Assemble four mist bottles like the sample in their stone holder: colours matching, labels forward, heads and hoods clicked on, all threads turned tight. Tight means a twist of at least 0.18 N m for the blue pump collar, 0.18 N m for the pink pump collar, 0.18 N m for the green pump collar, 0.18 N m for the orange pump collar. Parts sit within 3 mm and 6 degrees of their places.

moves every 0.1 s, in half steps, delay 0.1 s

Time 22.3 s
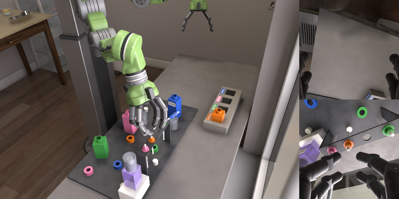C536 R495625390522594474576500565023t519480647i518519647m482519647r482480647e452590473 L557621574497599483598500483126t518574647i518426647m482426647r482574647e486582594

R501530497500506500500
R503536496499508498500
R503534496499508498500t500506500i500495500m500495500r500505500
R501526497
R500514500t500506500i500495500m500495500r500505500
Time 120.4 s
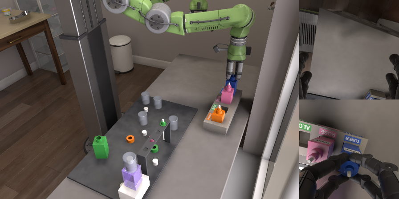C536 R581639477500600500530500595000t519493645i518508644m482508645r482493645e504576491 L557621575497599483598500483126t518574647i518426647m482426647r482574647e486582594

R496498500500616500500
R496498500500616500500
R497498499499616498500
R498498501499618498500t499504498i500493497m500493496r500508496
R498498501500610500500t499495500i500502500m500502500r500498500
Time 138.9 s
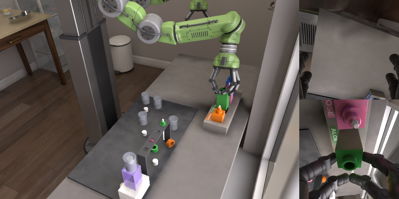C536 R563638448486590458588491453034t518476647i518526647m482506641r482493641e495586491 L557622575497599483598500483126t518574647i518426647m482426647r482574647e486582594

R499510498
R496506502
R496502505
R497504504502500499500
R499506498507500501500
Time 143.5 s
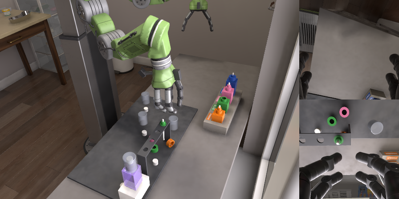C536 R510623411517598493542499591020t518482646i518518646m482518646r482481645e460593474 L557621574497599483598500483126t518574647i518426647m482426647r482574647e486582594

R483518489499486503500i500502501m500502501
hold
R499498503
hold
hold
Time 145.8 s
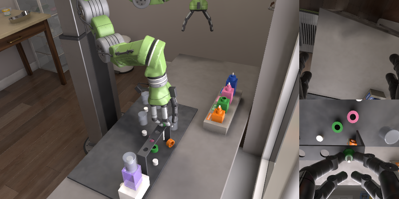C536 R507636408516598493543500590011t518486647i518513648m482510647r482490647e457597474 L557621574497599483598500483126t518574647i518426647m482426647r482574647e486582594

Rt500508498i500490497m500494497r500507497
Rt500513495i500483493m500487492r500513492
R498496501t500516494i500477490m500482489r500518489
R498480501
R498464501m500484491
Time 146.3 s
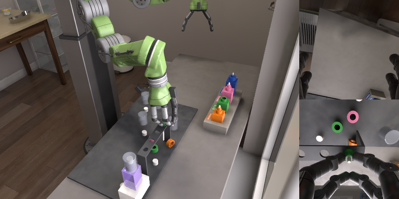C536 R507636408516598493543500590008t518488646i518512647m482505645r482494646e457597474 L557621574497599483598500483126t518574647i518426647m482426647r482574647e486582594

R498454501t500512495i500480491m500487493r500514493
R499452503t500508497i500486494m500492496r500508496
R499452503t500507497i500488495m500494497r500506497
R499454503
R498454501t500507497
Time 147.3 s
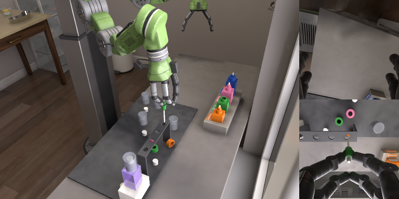C536 R509613409516598492544500590009t518487647i518512647m482506645r482494646e461587470 L557621574497599483598500483126t518574647i518426647m482426647r482574647e486582594

R582482555501504502500
R591490559500506500500
R592496561500508500500
R592500561501508497500t500509497m500493497r500507497
R592502561501506497500t500510496i500486494m500491496r500509496
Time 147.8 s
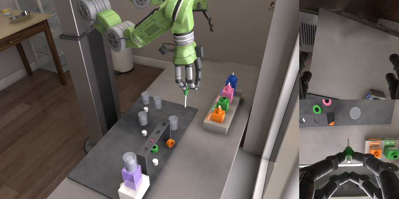C536 R530609422515599491549500587009t518487647i518512647m482506645r482494646e471585473 L557621574497599483598500483126t518574647i518426647m482426647r482574647e486582594

R590506562501506497500t500511495i500484493m500489494r500511494
R590508562499508498500t500512495i500482492m500487494r500513494
R589512560499508498500t500514494i500480491m500485493r500515493
R588518558t500515493i500478489m500484491r500516491
R582526555501504497500
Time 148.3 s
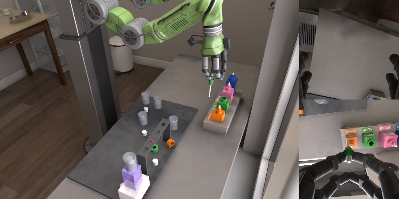C536 R554612438514599490554500584008t518488647i518512647m482505645r482494645e485584477 L557621574497599483598500483126t518574647i518426647m482426647r482574647e486582594

R562534542501504497500
R541538528m500484492
R518526513
hold
Rt500512495i500481492m500487494r500513494
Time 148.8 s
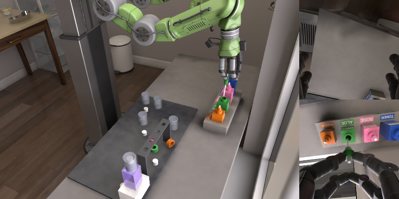C536 R569620447514599491556500583008t518488647i518512647m482505645r482495645e493583481 L557622575497599483598500483126t518574647i518426647m482426647r482574647e486582594

Rt500508497i500487495m500492497r500508497
Rt500507498i500488496m500494498r500506498
hold
Rt500507497
R497498499
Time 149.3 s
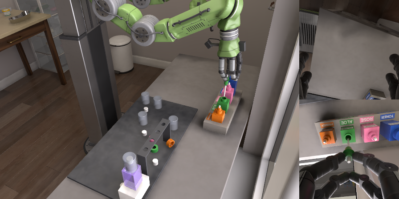C536 R569620447515598491556499583009t518487647i518512647m482506646r482494646e492584481 L557621574497599483598500483126t518574647i518426647m482426647r482574647e486582594

hold
R497498499
hold
hold
R498510501502502499500
R498526501504502498500
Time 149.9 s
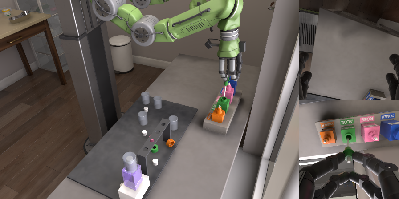C536 R569620447515598491556499583009t518487647i518512648m482506646r482494646e492584481 L557621574497599483598500483126t518574647i518426647m482426647r482574647e486582594

R496546500504500498500
R497560499
R497570499t500509497i500488495m500493497r500508497
R498568501t500510496i500486494m500491496r500510496
R496550502t500511495i500484492m500489494r500511494
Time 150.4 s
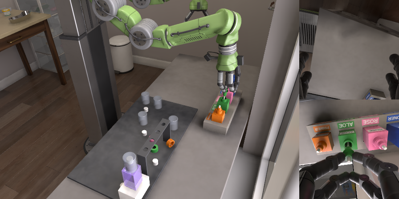C536 R569634447515599493557497582009t518487647i518512647m482506646r482494646e490587481 L557621574497599483598500483126t518574647i518426647m482426647r482574647e486582594

R496528502t500512494i500482491m500487493r500513493
R496516502t500511496i500484493m500489495r500511495
R498512501t500507497i500489495m500494497r500506497
R498506501
hold
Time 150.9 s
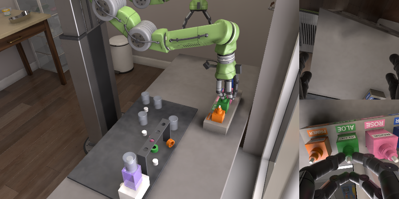C536 R569641447516598493557497582009t518487647i518512647m482506645r482494646e488589482 L557621574497599483598500483126t518574647i518426647m482426647r482574647e486582594

Ri500489496
hold
Rt500506498i500491497m500495498r500505498
Rt500502499i500497499m500498499r500502499
R498500501500498500500t500499500i500501500m500501500r500499500
Rt500499500m500501500r500499500
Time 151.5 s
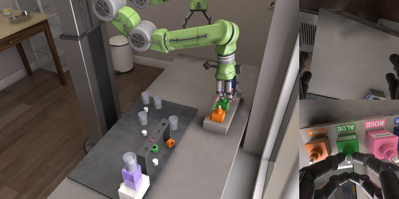C536 R569641447516598493557497582010t518487647i518513647m482506645r482493646e488589482 L557621574497599483598500483126t518574647i518426647m482426647r482574647e486582594

Rt500498500i500502500m500502500r500498500
Rt500497500i500502500m500502500r500498500
Rt500494499i500505499m500508500r500492500
Rt500496500m500509501r500491501
Rt500498500m500508501r500492501
R497494499m500505501r500495501
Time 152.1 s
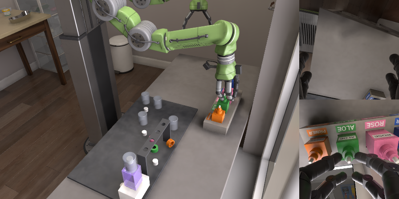C536 R569642447516598493556497583021t518481646i518518647m482513646r482486646e488589482 L557621574497599483598500483126t518574647i518426647m482426647r482574647e486582594

R493474495500490500500
R486456489500478500500t500499500i500501500m500503500r500497500
R469458475499460498500
R453472461500442500500t500498500i500502500m500503500r500497500
R439488448500422500500t500498500i500502500m500503500
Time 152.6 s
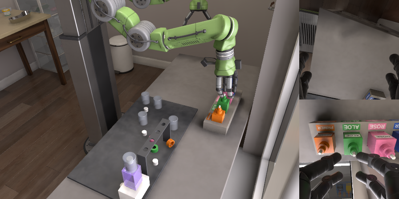C536 R566635444518598495543497590023t518480647i518520646m482519646r482481647e487589480 L557622575497599483598500483126t518574647i518426647m482426647r482574647e486582594

R437496443498408501500t500498500i500503500m500503500r500497500
R439504446498402501500t500498500
R442506449500400500500t500498500i500502500m500502500r500497500
R446508451500398500500t500497500i500503500m500503500r500497500
R449506454499398498500
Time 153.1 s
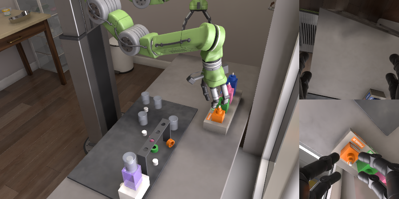C536 R551635431516598508466498594030t518477647i518523647m482523646r482477647e480589472 L557621574497599483598500483126t518574647i518426647m482426647r482574647e486582594

R449508457499400498500t500497500i500503500m500503500r500497500
R448508455499400498500
R448510455500400500500t500497500i500503500m500503500r500497500
R448510455500400500500m500502500
R445512454500400500500t500499500
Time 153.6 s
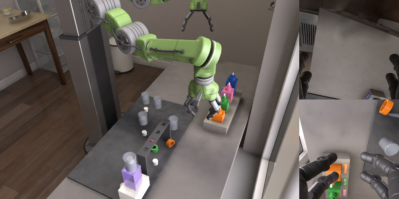C536 R538637419505598519405499532037t518473647i518527647m482527647r482473647e480582462 L557621574497599483598500483126t518574647i518426647m482426647r482574647e486582594

R441512451502400499500
R439516451502402499500
R437520452500410500500
R445528463500430500500
R456534475500452500500
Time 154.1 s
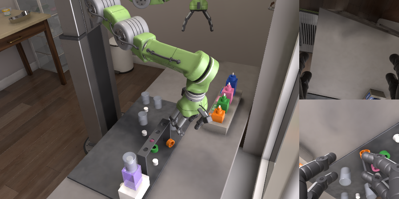C536 R522642406489598518414500448040t518472647i518528647m482528647r482472647e480575454 L557621574497599483598500483126t518574647i518426647m482426647r482574647e486582594

R470546495500474500500
R481550507
R491532509497498499500
hold
hold
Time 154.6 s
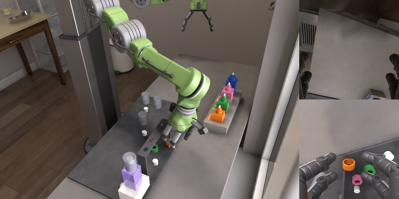C536 R515652403485598515428500430040t518472647i518528647m482528647r482472647e477578454 L557621574497599483598500483126t518574647i518426647m482426647r482574647e486582594

hold
hold
hold
R499498503
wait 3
R495512507500502500500
R491528509
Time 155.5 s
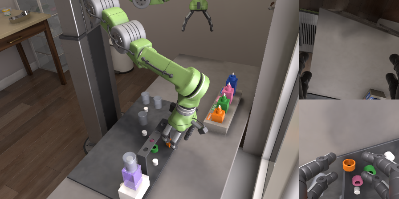C536 R515653404486598515428500430040t518472647i518528647m482528647r482472647e477578454 L557621574497599483598500483126t518574647i518426647m482426647r482574647e486582594

R490540512500504500500
R492542511t500503500i500497500m500497500r500503500
R491536509t500509500i500492500m500492500r500509500
R493524508t500512500i500488500m500488500r500512500
R494512505t500503499i500495499m500496499r500505499
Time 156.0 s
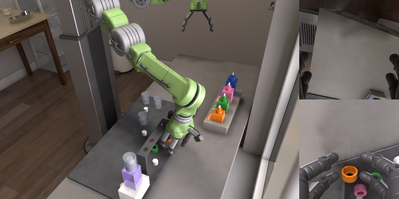C536 R513662406486598515427500432030t518478647i518524647m482523647r482477647e476581455 L557621574497599483598500483126t518574647i518426647m482426647r482574647e486582594

Rt500506498i500490497m500490497r500510497
Rt500509496i500485494m500483493r500517493
Rt500512495i500483493m500480492r500520492
Rt500508497i500489496m500481493
Rt500503499i500496498r500519493
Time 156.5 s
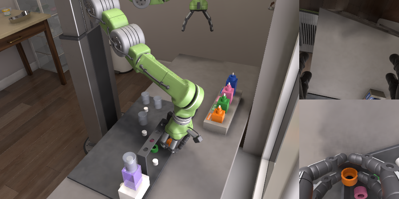C536 R513664406486598515427500432000t518491642i518505641m482520646r482480646e476582456 L557621574497599483598500483126t518574647i518426647m482426647r482574647e486582594

Rt500499501i500502501m500485495r500515495
Rt500492503i500511504m500496499r500504499
R501494502t500491503i500512504r500503499
R505474497t500498501i500503502m500489497r500511497
R509452491t500507497i500491496m500482493r500518493
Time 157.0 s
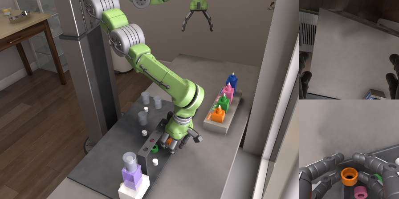C536 R513663406486598515427500432014t518484645i518514644m482521646r482479646e476582456 L557621574497599483598500483126t518574647i518426647m482426647r482574647e486582594

R511436487t500509496i500487495m500481493r500520493
R511430487500502500500i500491496m500481493
R515428490500504500500t500502499i500497499r500519493
R520430494500506500500t500499501i500502501m500485495r500515495
R531448513500512500500t500492503i500511504m500496499r500504499
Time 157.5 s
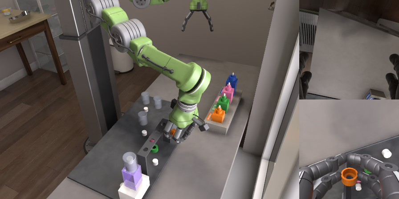C536 R517647403487598515426500433000t518491642i518505641m482520646r482480646e477577454 L557621574497599483598500483126t518574647i518426647m482426647r482574647e486582594

R542470537500520500500t500492503i500512504m500497499r500503499
R545496574499534498500t500498501i500503501m500489497r500511497
R539512602496546497500t500507497i500491496m500482493r500518493
R521524624496558497500t500509497i500488495m500480493r500520493
R506528634496564497500m500481493
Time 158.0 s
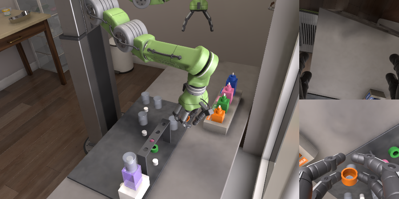C536 R527643419492598516410500456003t518489643i518508642m482520646r482480646e478580462 L557621574497599483598500483126t518574647i518426647m482426647r482574647e486582594

R492532637496568500500t500502499i500497499r500519493
R483536633496566500500t500498500i500501501m500485495r500515494
R475542626497560499500t500491503i500511505m500496499r500504499
R470546617498552501500t500493502i500509503m500494498r500507498
R473548588500538500500t500501500i500500499m500486495r500514495
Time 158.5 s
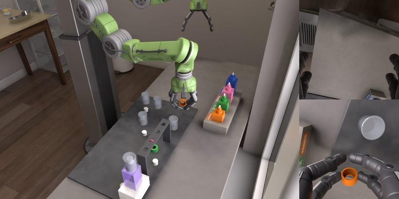C536 R524652452502599512401500511007t518486644i518510644m482520646r482480646e462598486 L557621575497599483598500483126t518574647i518426647m482426647r482574647e486582594

R480546557500526500500t500508497i500490495m500480493r500520492
R490538528
R496528509i500494498m500481493r500519493
R498516501
R498508501t500495502i500506503m500490497r500510497
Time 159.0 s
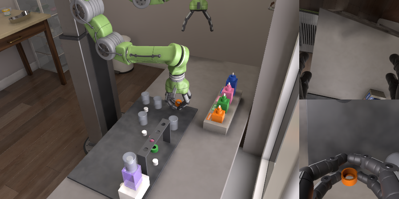C536 R521662462503599512404500527000t518491642i518505641m482520646r482480646e453603495 L557621574497599483598500483126t518574647i518426647m482426647r482574647e486582594

R498504501t500491503i500512505m500497499r500504499
R498500501t500494502i500509503m500494498r500507498
Rt500503499i500497499m500486495r500514495
Rt500509497i500488495m500480493r500520493
Rr500519493
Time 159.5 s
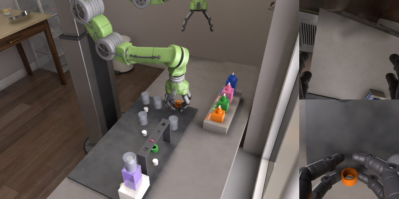C536 R521663462503599512404500527007t518487644i518511643m482520646r482480646e453604495 L557621574497599483598500483126t518574647i518426647m482426647r482574647e486582594

Ri500494497
Rt500501499i500498499
R498500501t500495502i500506503m500490497r500510497
Rt500491503i500512504m500497499r500503499
Rt500494502i500509503m500493498r500507498
Rt500503499i500497499m500486495r500514495
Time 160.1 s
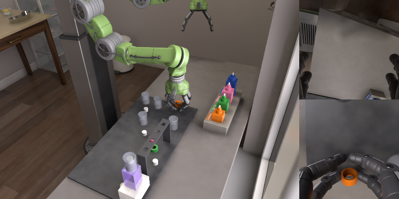C536 R521663462503599512404500527006t518487644i518509643m482520646r482480646e453604495 L557621574497599483598500483126t518574647i518426647m482426647r482574647e486582594

Rt500509496i500488495m500480492r500520492
Rt500507497i500489495m500481493r500519493
Rt500498500i500501500m500488496r500512496
Rt500488504i500515505m500499500r500500499
Rt500483504i500521506m500506501r500493501
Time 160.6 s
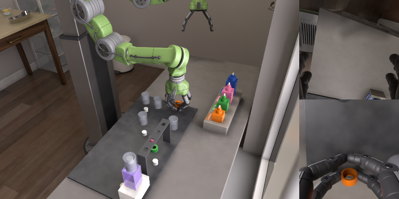C536 R521663462503599512404500527000t518490642i518505641m482520646r482480646e453604495 L557621574497599483598500483126t518574647i518426647m482426647r482574647e486582594

Rt500486503i500518504m500507501r500493501
Rm500507501r500493501
Rm500504500r500497500
Rm500501500
Rr500501500
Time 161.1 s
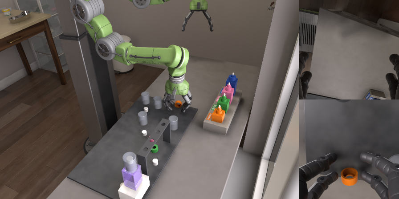C536 R521663462503599512404500527037t518473647i518527647m482528647r482472646e453604495 L557621574497599483598500483126t518574647i518426647m482426647r482574647e486582594

R499494498
R498474496496500502500
R498456496488500504500
R501454511468500508500
R504462525447500516500r500499500
R508472537428500521500
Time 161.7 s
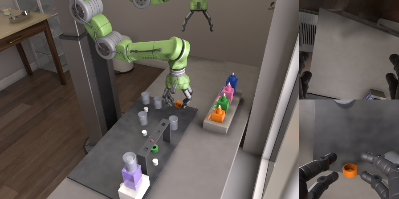C536 R521656462501600502404500527038t518473647i518527647m482527647r482473647e452603496 L557621574497599483598500483126t518574647i518426647m482426647r482574647e486582594

R513476543418500524500t500499500i500501500m500501500e516502530
R512482545414500524500e534500532
R513484543414500524500e551496534
R512486541418500524500
R511490539425500521500
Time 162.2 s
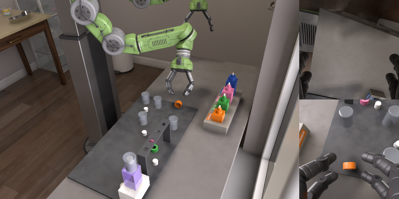C536 R523650471482575437404500527039t518472647i518528647m482528647r482472647e458602505 L557621575497599483598500483126t518574647i518426647m482426647r482574647e486582594

R508496532438500516500
R504500521456500511500
R500502509477500507500
hold
hold
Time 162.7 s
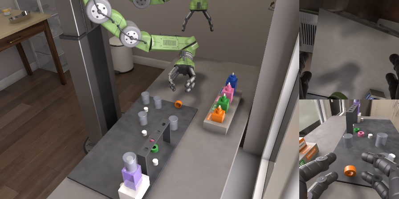C536 R525648477475534410404500527040t518472647i518528647m482528647r482472647e472599513 L557622575497599483598500483126t518574647i518426647m482426647r482574647e486582594

hold
hold
hold
hold
R496500497
hold
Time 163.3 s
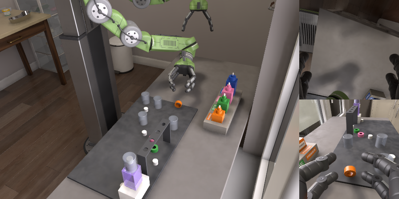C536 R525648477474534410404500527040t518472647i518528647m482528647r482472647e472599513 L557622575497599483598500483126t518574647i518426647m482426647r482574647e486582594

hold
hold
R496514488500498500500
R492528475
R487540466500496500500
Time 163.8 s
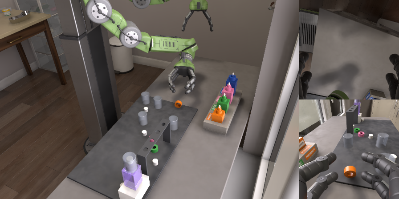C536 R525650475475534409404500527040t518472647i518528647m482528647r482472647e472599513 L557621575497599483598500483126t518574647i518426647m482426647r482574647e486582594

R488542463t500503500i500497500m500497500r500503500
R488536468500496500500t500509500i500492500m500491500r500508500
R493524477t500512500i500488500m500488500r500512500
R494514488t500504499i500494499m500494499r500506499
Rt500501500i500499500m500499500r500501500
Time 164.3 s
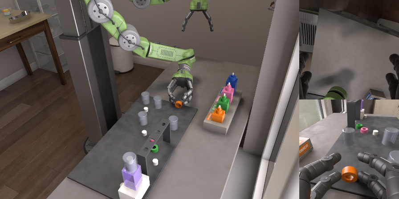C536 R523659467477534409403500525021t518482647i518519647m482521647r482479647e470602510 L557621575497599483598500483126t518574647i518426647m482426647r482574647e486582594

Rt500501500i500499500m500498499r500502499
Rt500507498i500492498m500490497r500510497
Rt500511496i500484494m500483494r500518494
Rt500513495i500481492m500478492r500522492
Ri500487494r500522492
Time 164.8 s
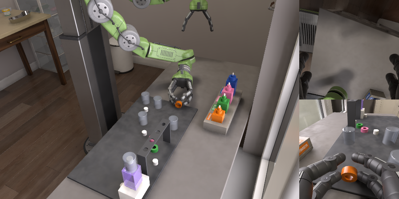C536 R523659467477534409403500524003t518490644i518508643m482520646r482480646e470602510 L557622575497599483598500483126t518574647i518426647m482426647r482574647e486582594

Rt500504499i500494498
R499496503t500497501i500504502m500489497r500513496
R501480515t500493503i500509504m500495499r500506499
R507462526502500499500m500495499
R512450528507502496500t500501500i500499500m500488496r500513496
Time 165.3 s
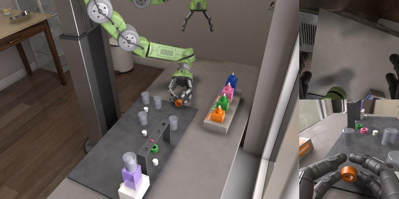C536 R523657469477534409403500524006t518488645i518510644m482520647r482479647e470602510 L557622575497599483598500483126t518574647i518426647m482426647r482574647e486582594

R520446517517504494500t500508496i500489495m500481492r500521492
R532446488531508491500t500509496i500487494m500479492r500522491
R542448458547512487500i500492496m500480492
R550452431564516480500t500501500i500499500m500485495r500517494
R552458417577520474500t500493503i500509504m500495499r500506498
